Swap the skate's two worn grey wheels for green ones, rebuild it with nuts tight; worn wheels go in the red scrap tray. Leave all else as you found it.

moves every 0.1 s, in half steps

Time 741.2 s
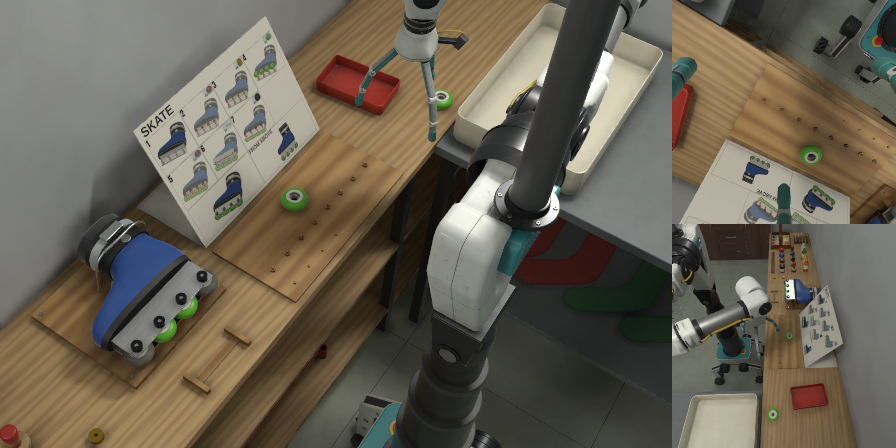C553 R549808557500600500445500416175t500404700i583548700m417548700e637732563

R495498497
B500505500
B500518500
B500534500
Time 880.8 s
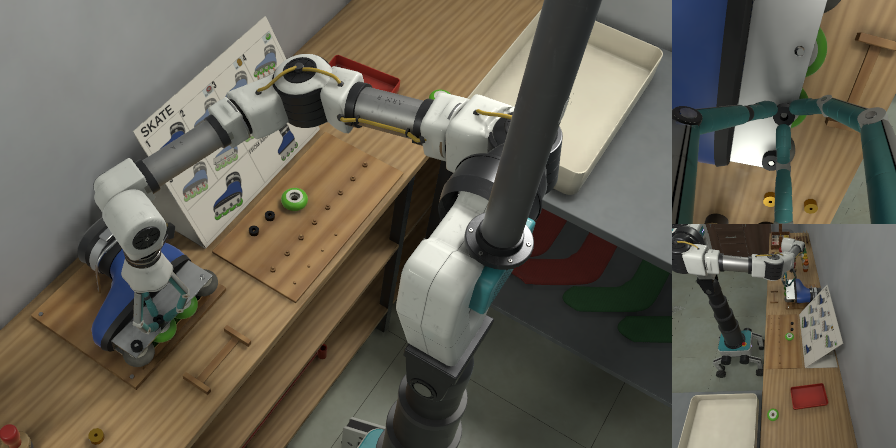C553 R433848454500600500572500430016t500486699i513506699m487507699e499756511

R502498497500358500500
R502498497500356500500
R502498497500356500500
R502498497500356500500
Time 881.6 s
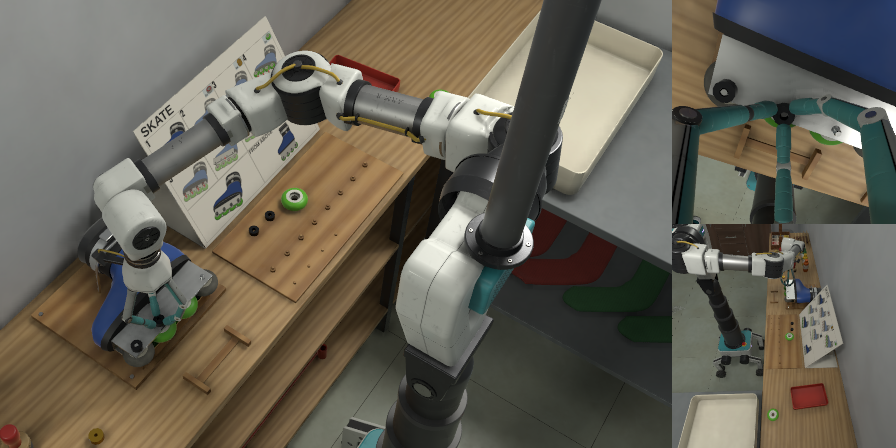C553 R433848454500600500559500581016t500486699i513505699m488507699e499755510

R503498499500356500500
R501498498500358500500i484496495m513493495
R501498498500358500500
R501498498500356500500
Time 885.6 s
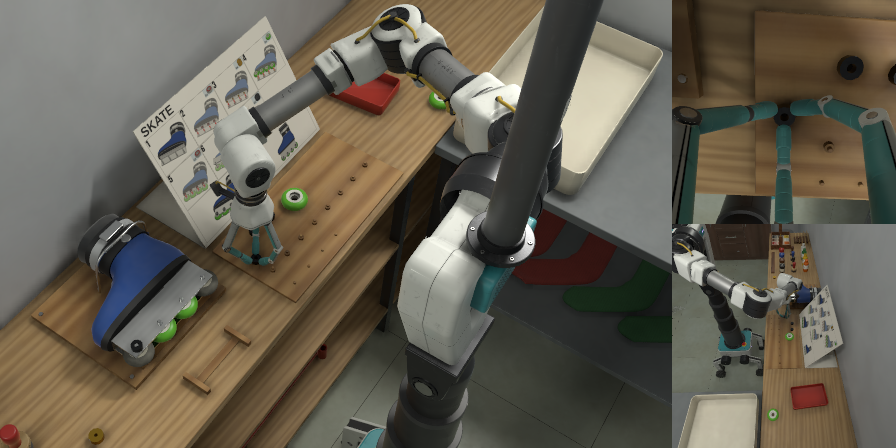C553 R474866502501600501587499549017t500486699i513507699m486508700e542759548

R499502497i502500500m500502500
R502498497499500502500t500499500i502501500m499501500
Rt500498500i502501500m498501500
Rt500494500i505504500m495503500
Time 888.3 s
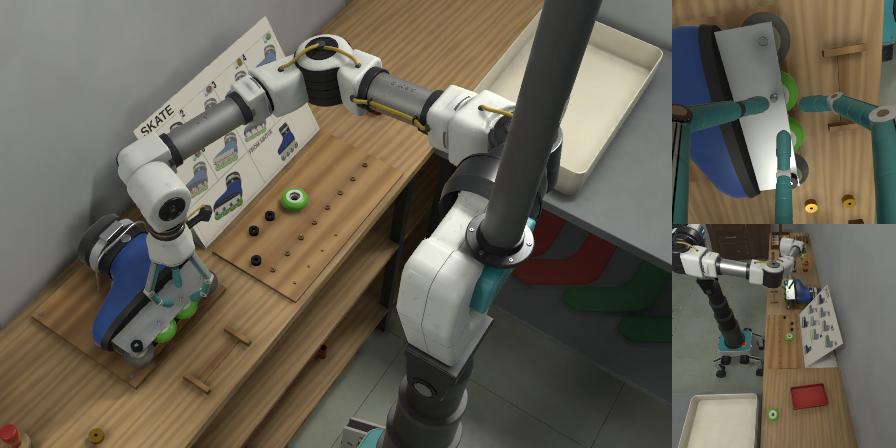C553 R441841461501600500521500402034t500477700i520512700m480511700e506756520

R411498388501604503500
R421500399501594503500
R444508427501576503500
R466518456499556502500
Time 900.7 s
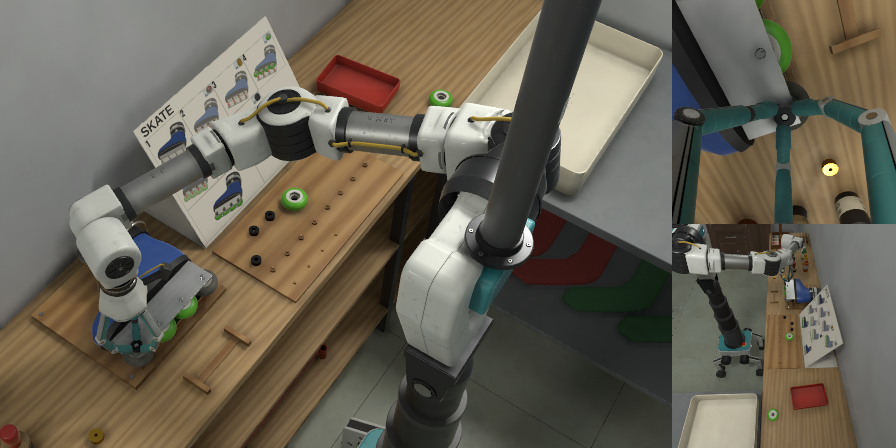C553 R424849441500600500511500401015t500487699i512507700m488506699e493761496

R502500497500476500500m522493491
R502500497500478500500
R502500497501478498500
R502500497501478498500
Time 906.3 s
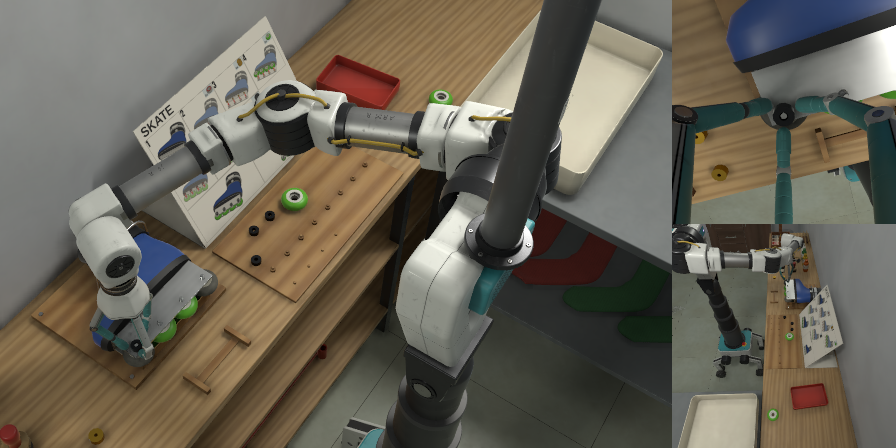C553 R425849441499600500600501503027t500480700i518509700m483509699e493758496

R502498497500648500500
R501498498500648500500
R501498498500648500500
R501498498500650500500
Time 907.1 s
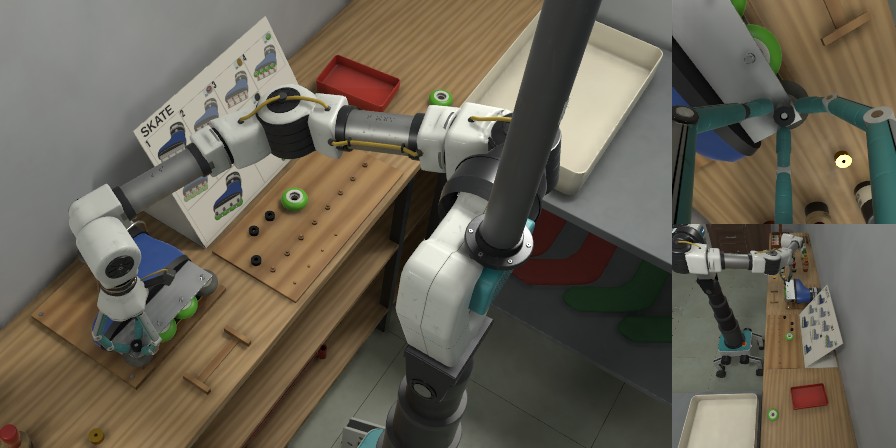C553 R425849441500600500481500402023t500482700i516509700m484509699e493760496

R502498497500640500500t500506500i495497500m504498500
R502498497500600500500t500506499i499499499m504498500
R501498498t500504498i496498498m504497498
Rt500508497i490495496m509494496
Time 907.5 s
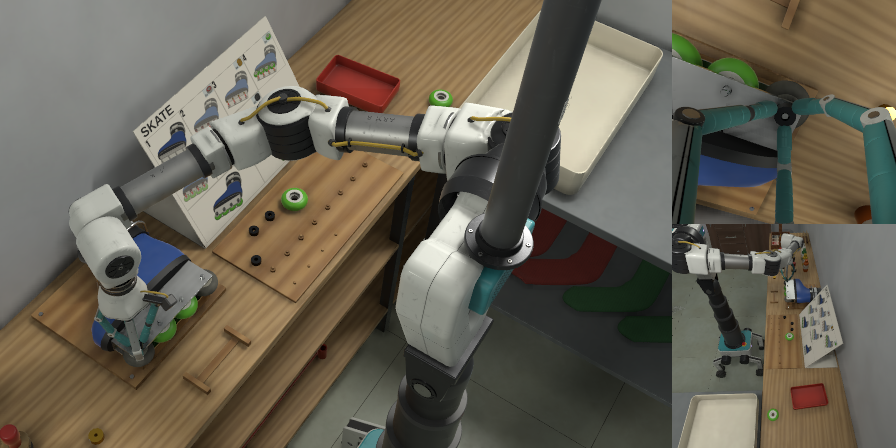C553 R425849441500600500433500426018t500486700i514508700m487508699e493761496

Rt500511496i484492494m513491494
Rt500511496i484492494
R500498496500492500500m513493495
R500498496500450500500
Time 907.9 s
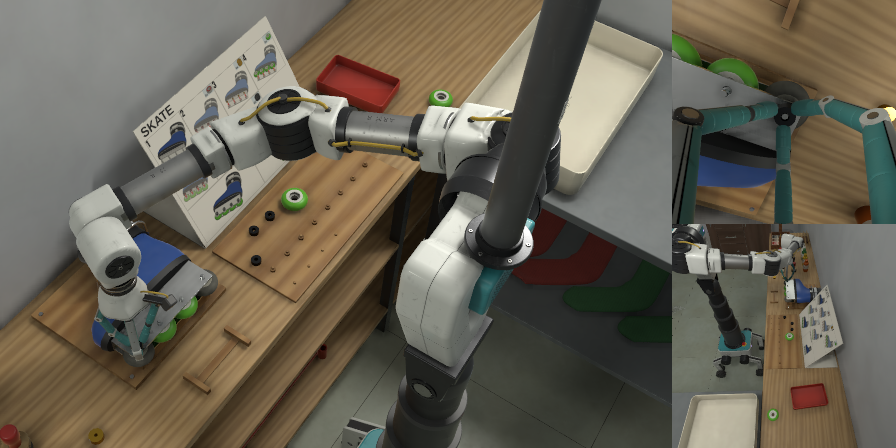C553 R425849441500600500435500424016t500487699i513508699m487507699e493761496

R500498496500404500500
R500496496500368500500
R499496497500356500500i487491495m515496495
R500496496500352500500
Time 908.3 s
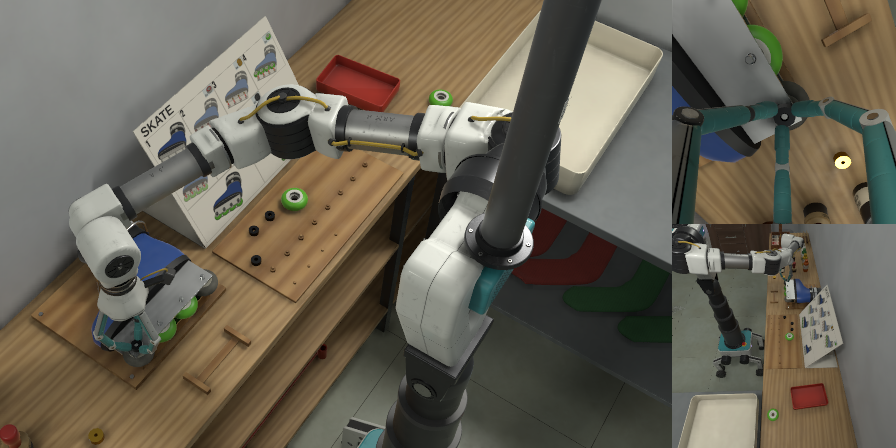C553 R424849441500600500504500400016t500487699i512508699m486506699e493760496

R502498497502352501500
R502498497502352501500
R502496497502350501500
R502496497501350498500
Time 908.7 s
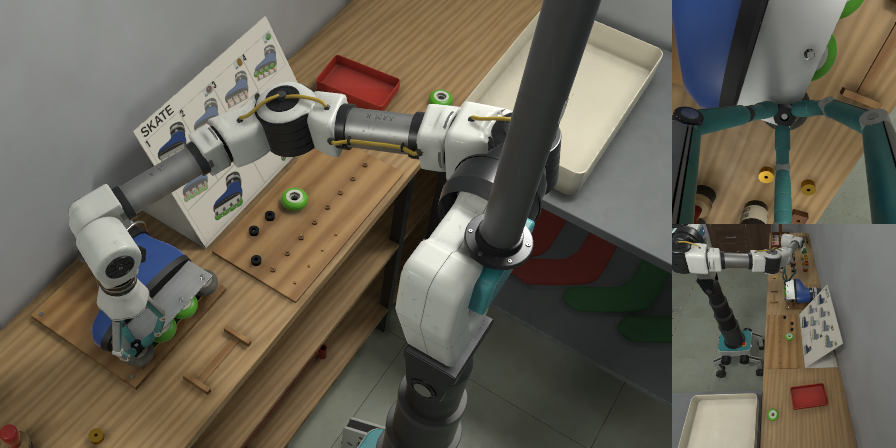C553 R424849441499600500581501441016t500486699i512508699m486506699e493759496

R502496497501350498500i487490495m516497495
R502498497501352498500
R504498498500352500500
R504498498500352500500
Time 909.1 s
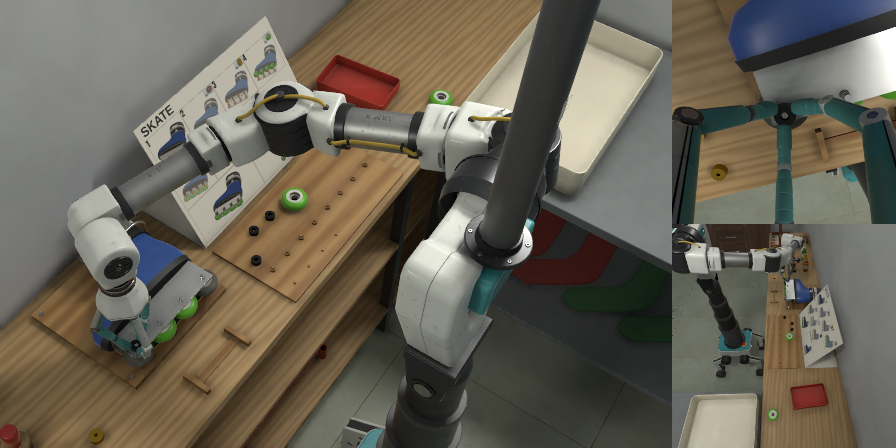C553 R424849441500600500597500526016t500486699i514507700m488507699e492758496

R503498499500352500500
R503498499500352500500i485492494m513495495
R503496499500352500500
R502496501500350500500
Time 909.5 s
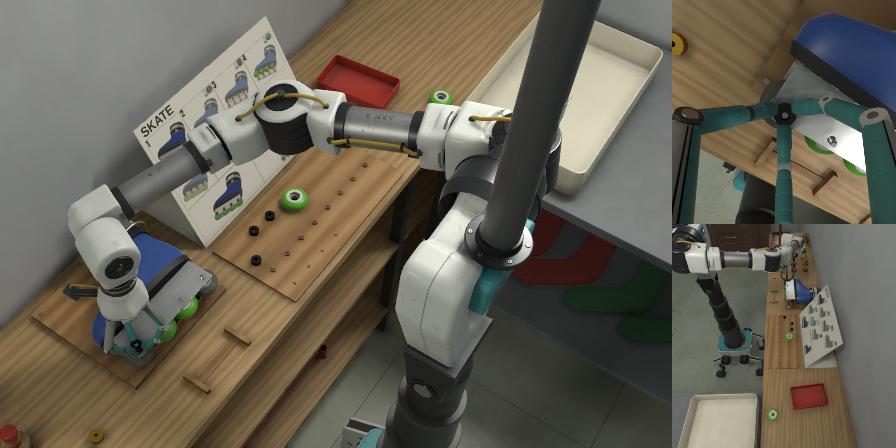C553 R425849441500600500541500591016t500487699i513507700m488507699e492757496

R502498501500350500500
R500498500500352500500
R500498500502352501500
R500496500502352501500
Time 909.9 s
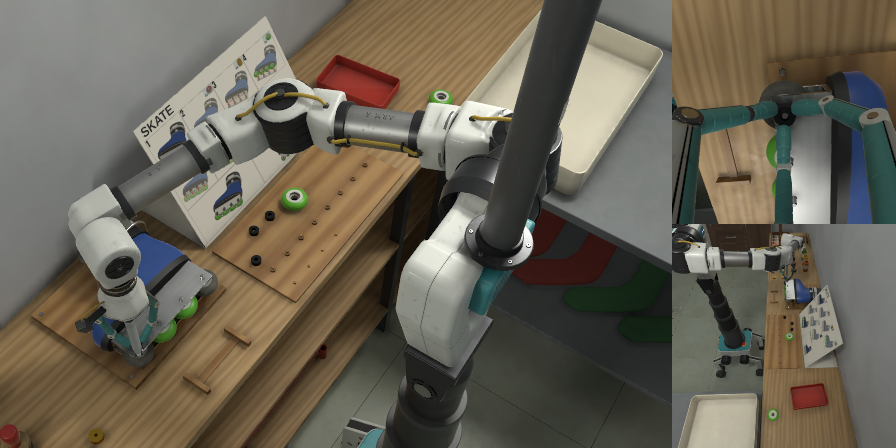C553 R425849441500600500454500589016t500487699i513507699m487507699e492756496

R501496498500352500500
R500496500500352500500
R501498498501352498500t500508498i489494496m511497497
R501498498500350500500t500503499i496498499m504499499
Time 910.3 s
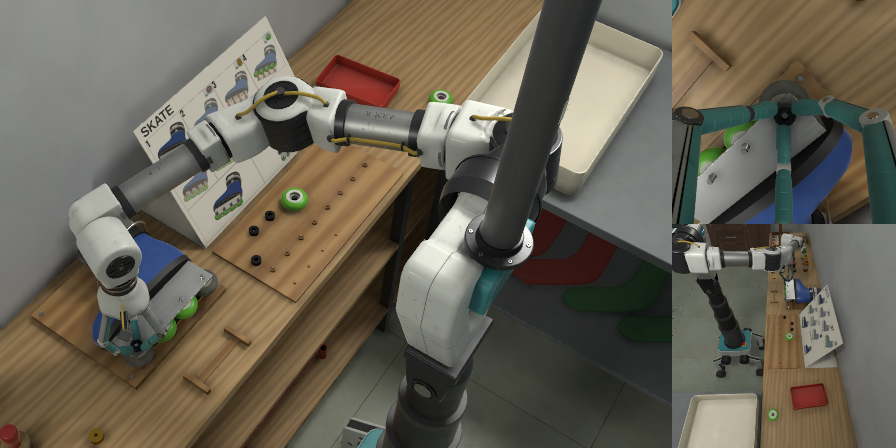C553 R425849441500600500402500521016t500486699i513508699m487507699e492756496

R499498497501366498500t500499500i501500500m499500500
R499498497500450500500t500499500i501500500m499501500
R499498497500546500500t500498500i502500500m499502500
R502498497500616500500t500498500i502501500m499502500
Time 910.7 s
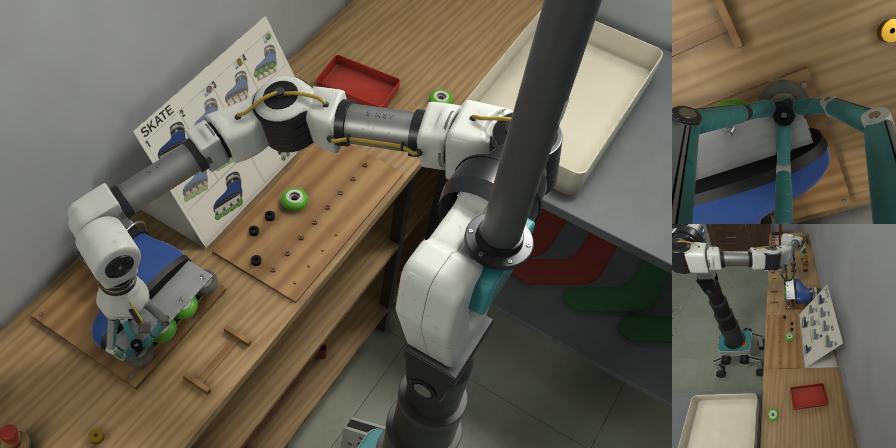C553 R424849441500600500400500501021t500483699i515508700m485508699e492756496

R502498497500642500500t500498500i502501500m498501500
R502498497500648500500m499500500
R501498498500648500500t500498500i501501500m499500500
R501498498500648500500m499501500
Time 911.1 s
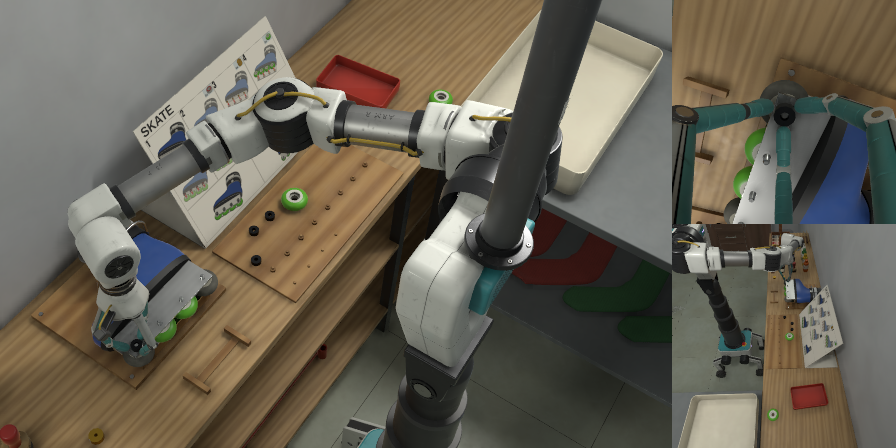C553 R425849441500600500437500577025t500481699i517510700m484509699e492756496

R501498498500648500500
R502498497502648501500
R501498498502648501500
R501498498502648501500
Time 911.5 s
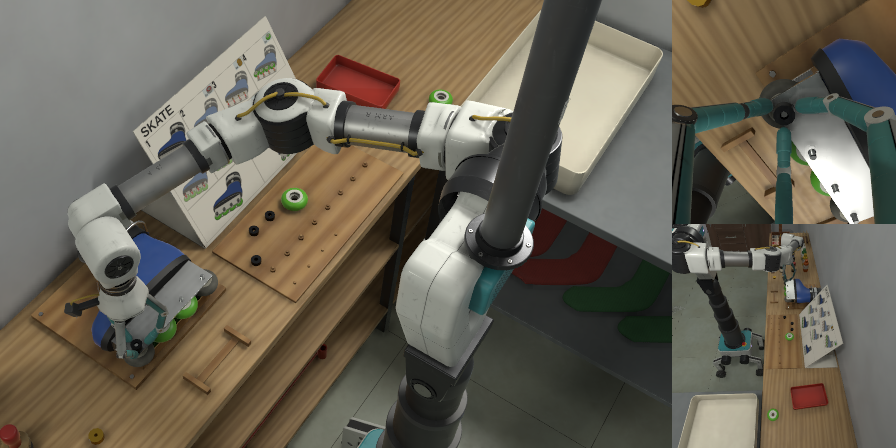C553 R425848441500600500520500598027t500481699i517510700m483510699e492756496

R499498497499648502500
R499498497499650502500
R501498498500650500500
R502498497500648500500
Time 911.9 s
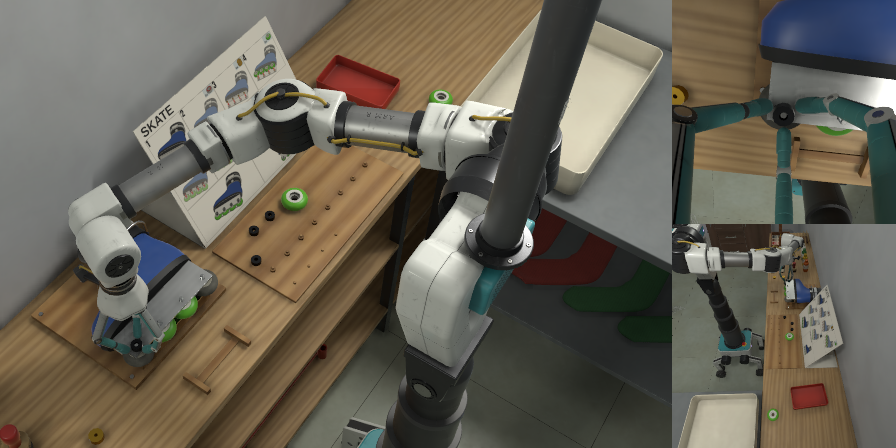C553 R425848441500600500589500545027t500481699i517510700m483510699e492757496

R502498497500648500500
R502498497500648500500
R501498498500648500500
R501500498500648500500
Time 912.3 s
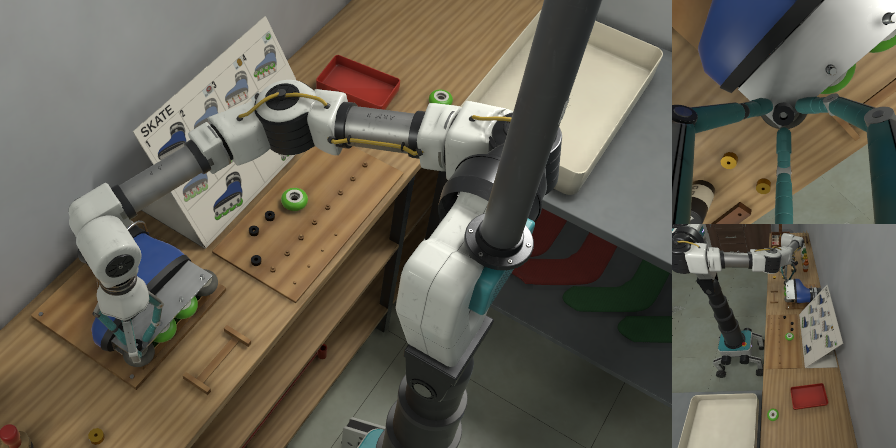C553 R425848441500600500591500459027t500481699i517510700m483510699e493758496

R501500498500648500500
R501500498500650500500
R501498498500650500500
R500498496500648500500
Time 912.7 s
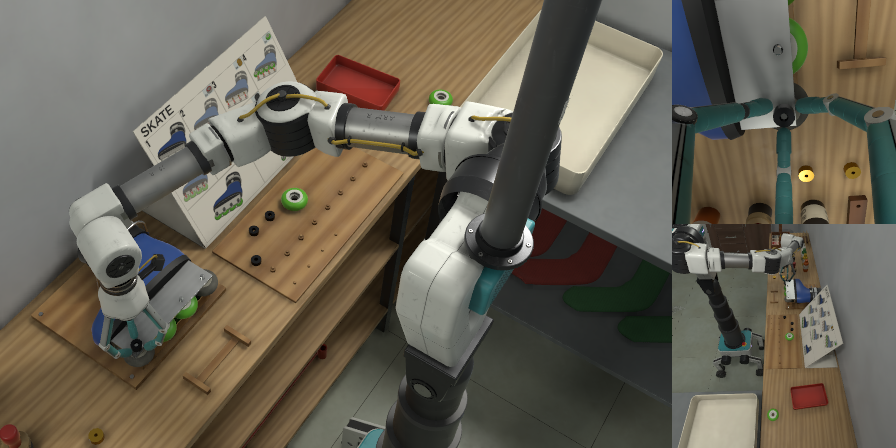C553 R425849441500600500525500403027t500481699i517510700m483510699e493759497

R500498496500648500500t500503500i497498500m502499500
R500498496500648500500t500505500i495497500m504498500
R501498498500640500500t500505500i495497500m504498500
R501498498500600500500t500505500i495497500m504498500
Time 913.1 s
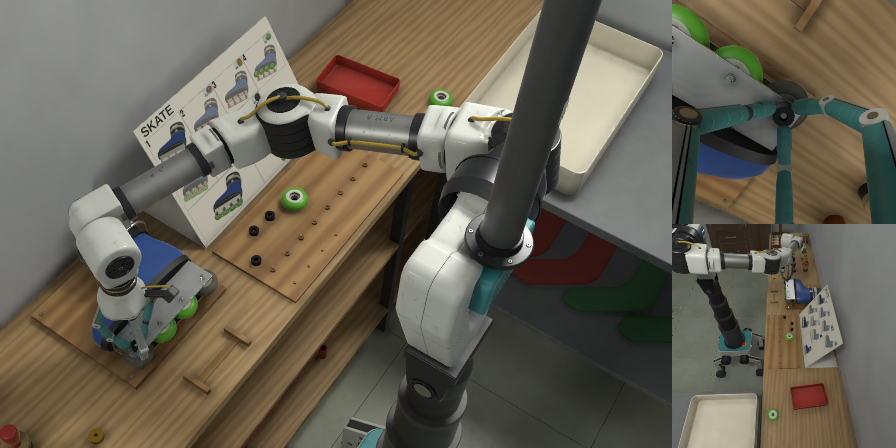C553 R425849441500600500443500418019t500485700i514508700m486509700e493760496

Rt500501500i498499499m501499500
Rt500505498i493496497m506495498
Rt500509496i487494494m511492495
Rt500511496i484492494m514490494
R501498498500492500500
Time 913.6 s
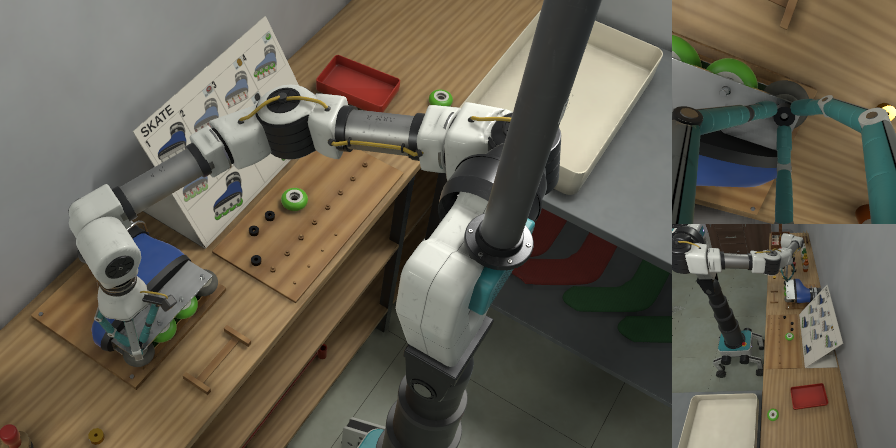C553 R425849441500600500433500426016t500486699i513507699m487507699e493760496

R501496498500450500500m513492495
R501496498500404500500
R501496498500368500500m514494495
R501496498500356500500
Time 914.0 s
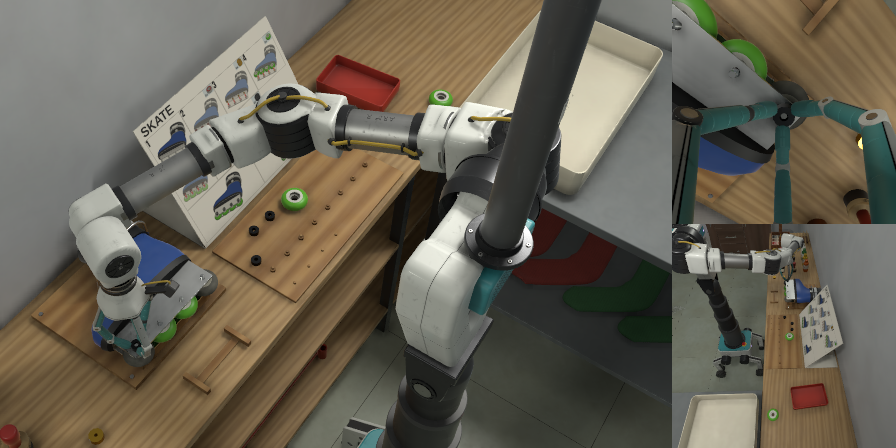C553 R425849441500600500472500404016t500486699i512508699m486506699e493760496

R501496498502352501500
R501496498502352501500i487491495m515494495
R502496497502352501500
R502498497501352498500
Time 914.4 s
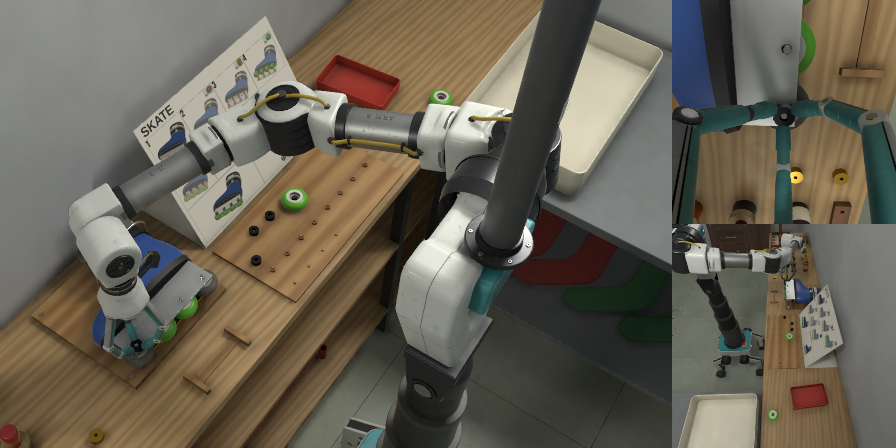C553 R425849441500600500557500418016t500486699i512508699m486507699e493758497

R502498497501350498500
R502498497501350498500
R502496497500350500500i488490495
R502496497500352500500m516495495
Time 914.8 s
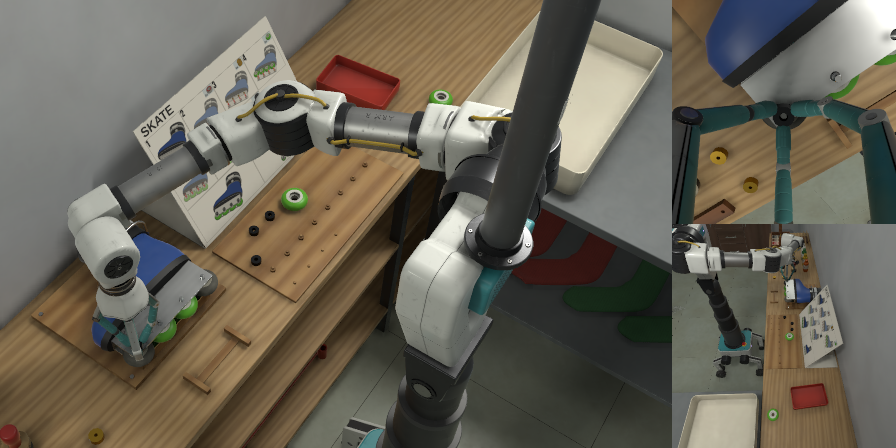C553 R425849441500600500600500493016t500486699i512507699m487507699e492758496

R502496497500352500500
R501498498500352500500
R501498498500352500500i486492494m513493494
R501498498500352500500
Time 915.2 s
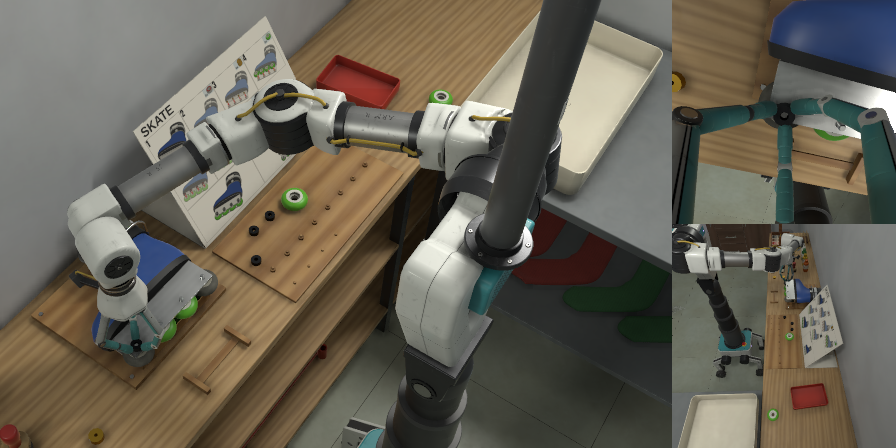C553 R425849441500600500569500573016t500486699i513506700m488508699e492757496

R501496498500350500500
R501496498500350500500
R501496498500350500500
R501496498500352500500
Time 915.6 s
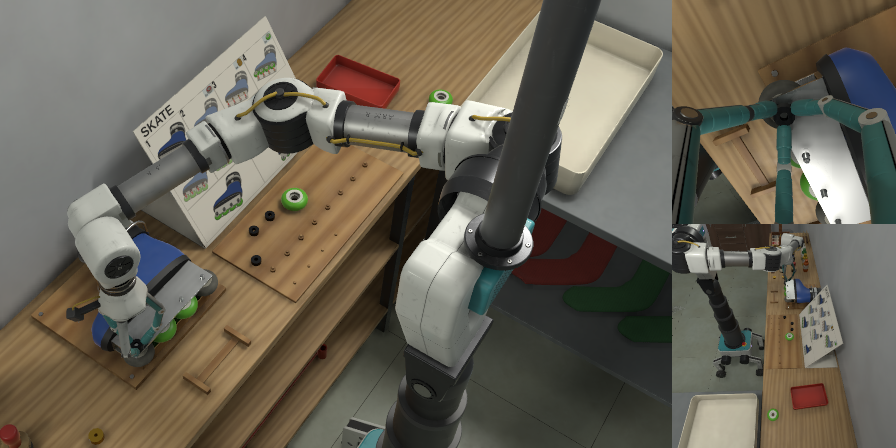C553 R425849441500600500486500599016t500486699i513507700m487508699e492756496

R501496498500352500500
R501496498500352500500
R501496498500352500500
R501496498500352500500t500508497i490493496m511495496
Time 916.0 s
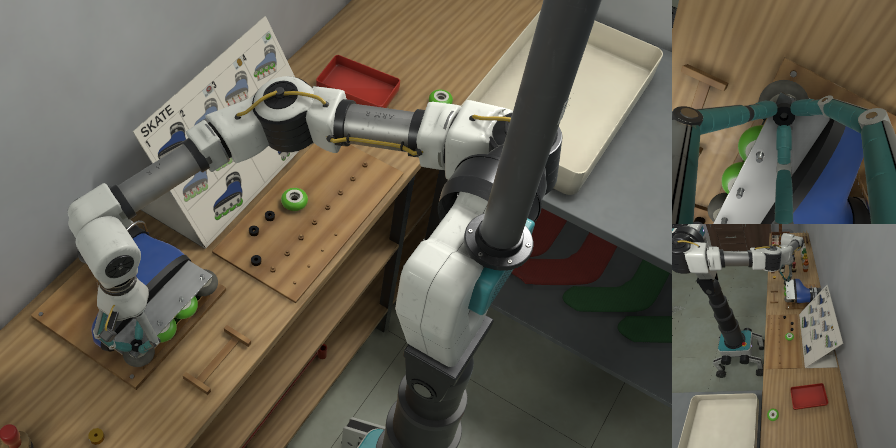C553 R424848441500600500414500551016t500486699i512507699m487507699e492756496

R501496498500352500500t500503499i496498499m504498499
R501496498501368498500t500499500i501500500m499500500
R501498498503450499500t500499500i501501500m499501500
R502498497502544501500t500498500i502500500m499501500
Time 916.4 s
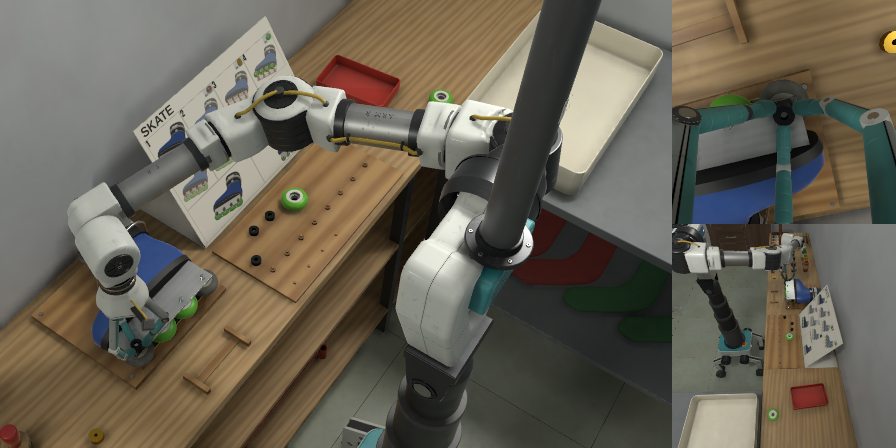C553 R424848441500600500402500481020t500484699i514509700m486508699e492755496

R501500498500616500500t500498500i502500500m498502500
R501498498500642500500t500498500
R501498498500648500500t500498500i502502500
R502498497500648500500
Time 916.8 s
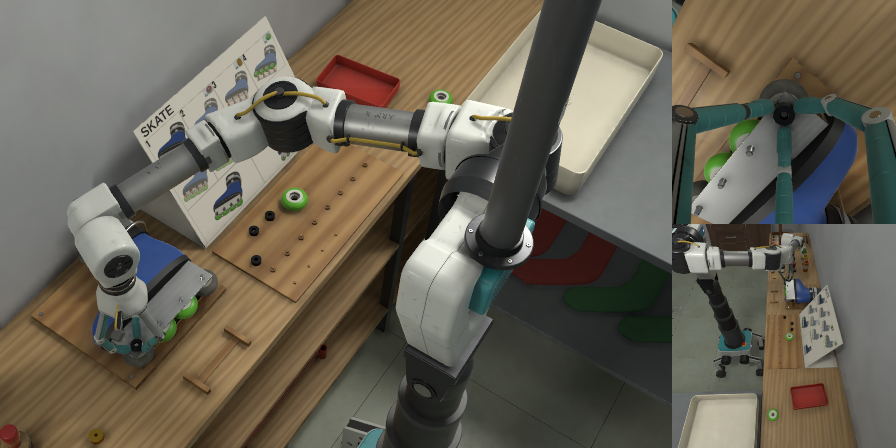C553 R424848441500600500415500553024t500482699i516509700m484510699e492755496

R502498497499648502500t500499500
R501498498499648502500m499500500
R501498498499648502500
R502498497500648500500
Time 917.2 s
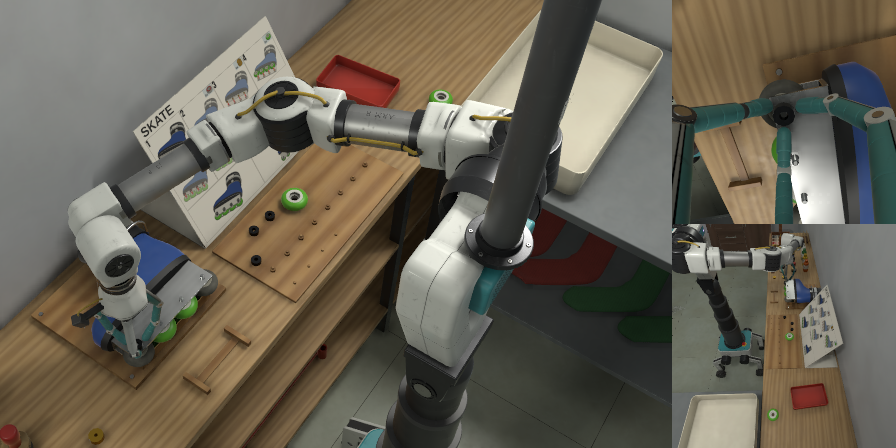C553 R424848441500600500487500599026t500481699i517510700m483510699e492756496

R502500497500648500500
R501498498500648500500
R501498498502648501500
R501498498500650500500
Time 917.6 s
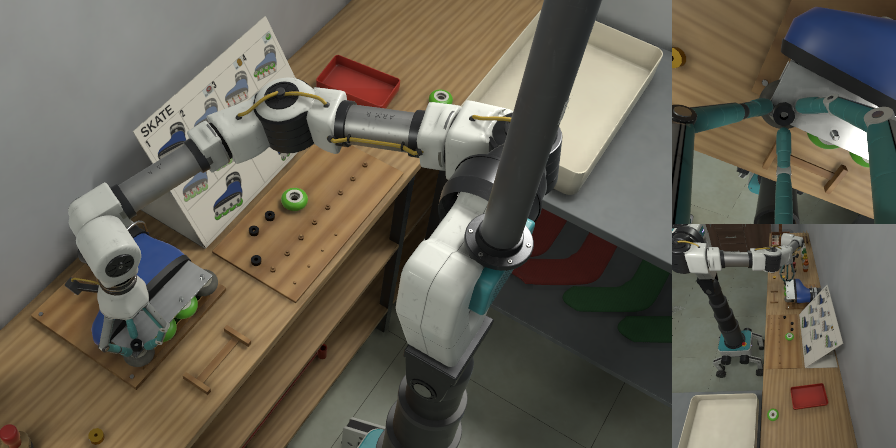C553 R425848441500600500569500572027t500481699i517510700m483510699e492757496

R500498496500650500500
R499498497500648500500
R501498498500648500500
R501498498500648500500
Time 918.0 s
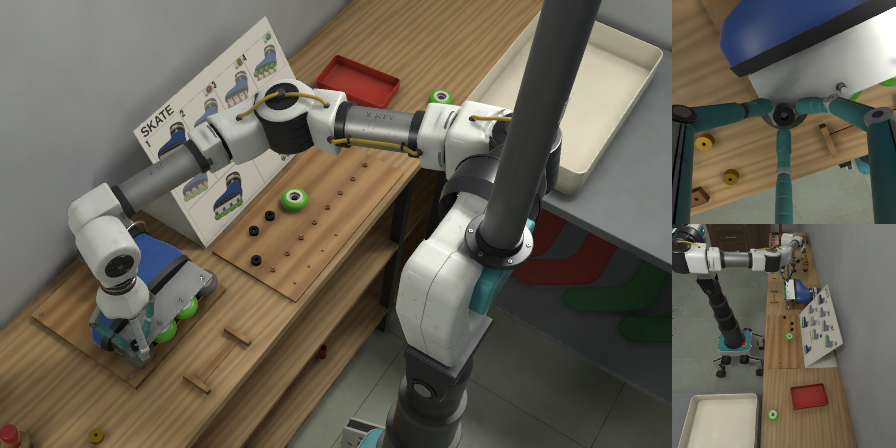C553 R424848441500600500600500491027t500481699i517510700m483510699e492757496

R501498498500648500500
R501498498500648500500
R502500497500648500500
R502500497500650500500e502514497
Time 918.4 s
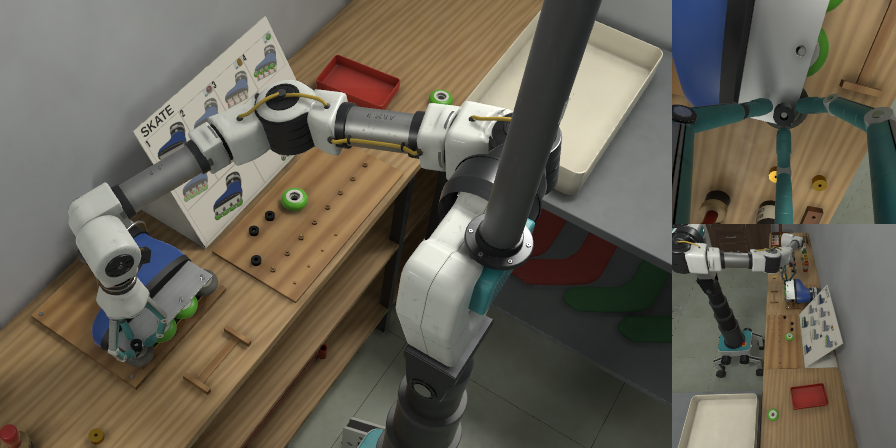C553 R425848441500600500556500417027t500481699i517510700m483510699e493758496

R502498497500650500500
R501498498500648500500t500502500i497498499m502499500
R500498500500648500500t500504500i495497499m504498500
R501498498500640500500t500504500
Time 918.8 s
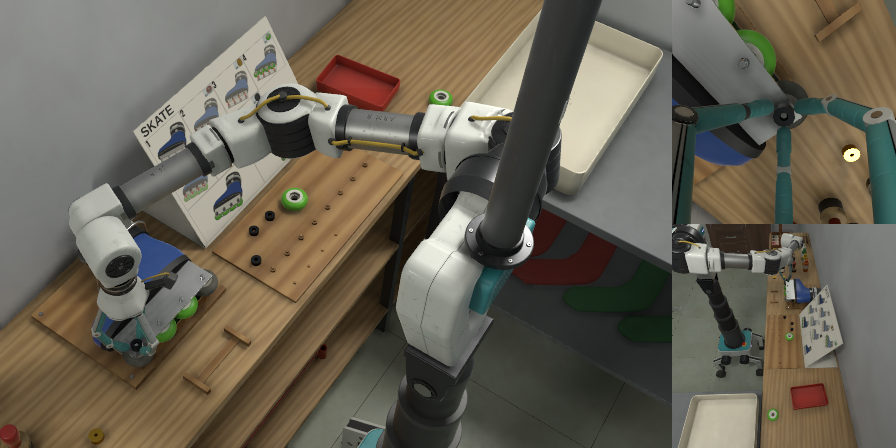C553 R425848441500600500471500404022t500483699i514509699m485509699e493760496

R501498498500600500500t500504500i496498500m504498500
Rt500504500i500501500m499500500
R501498498500516500500t500501500i498499500m501498500
Rt500504498i493496497m507495497
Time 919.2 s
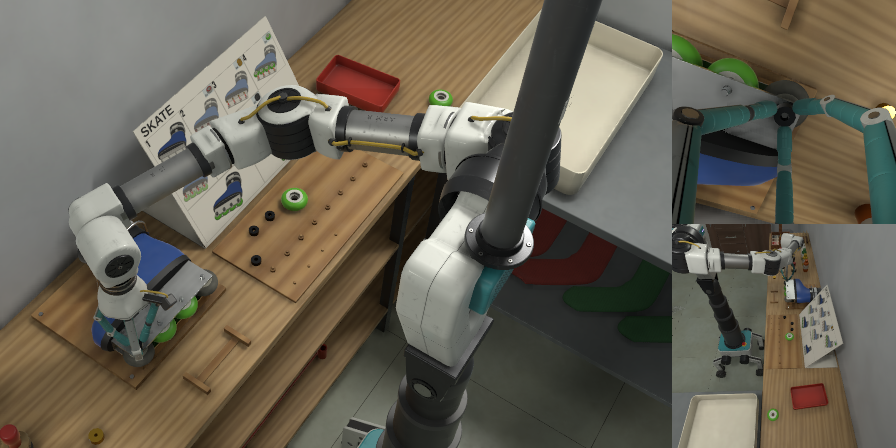C553 R425848441500600500433500426020t500486700i514508700m485509700e493761496

Rt500508497i487492495m513492495
R500500496500492500500t500510496i485491494m515492494
R502498497500450500500
R502498497500402500500m514493495
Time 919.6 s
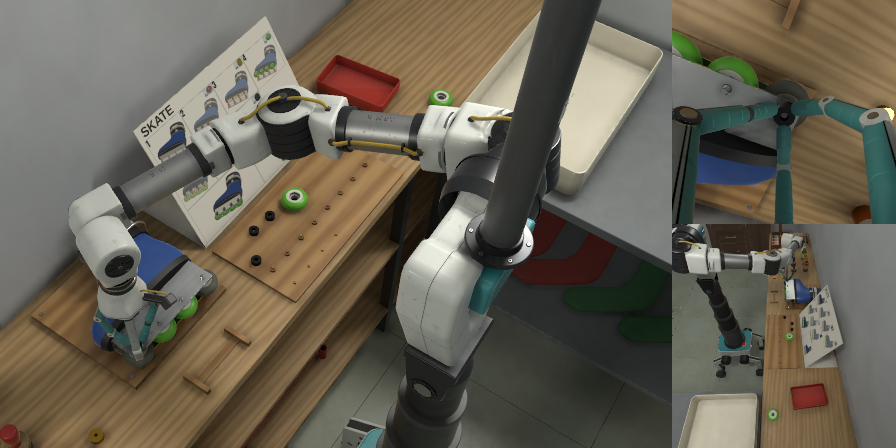C553 R425848441500600500438500421016t500486699i512508699m487507699e493761496

R501498498502368501500i488491495
R501498498502356501500
R501498498501352498500
R501498498501352498500
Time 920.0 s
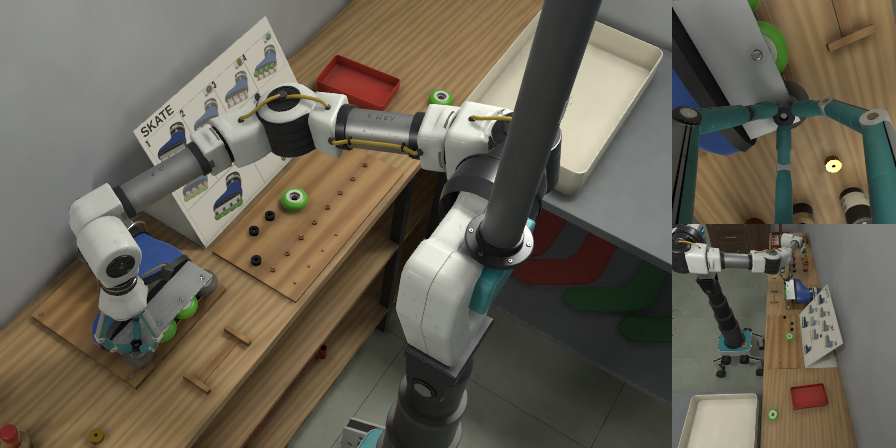C553 R425848441500600500516500401016t500486698i512508699m487507699e493759496

R499498497501352498500
R502498497500352500500
R502498497500350500500
R502498497500350500500i489490495m515494495
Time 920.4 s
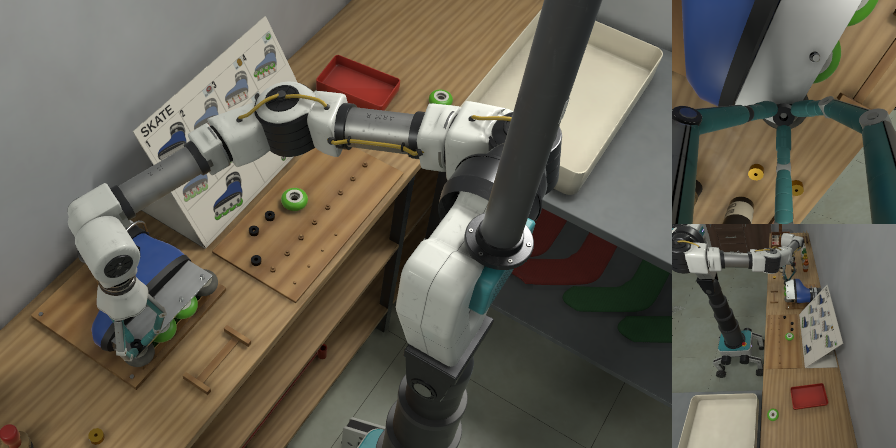C553 R425848441500600500587500450016t500486699i512508699m487507699e493758496

R502498497500350500500
R502498497500352500500
R501498498500352500500
R501498498500352500500t500510497m512494496
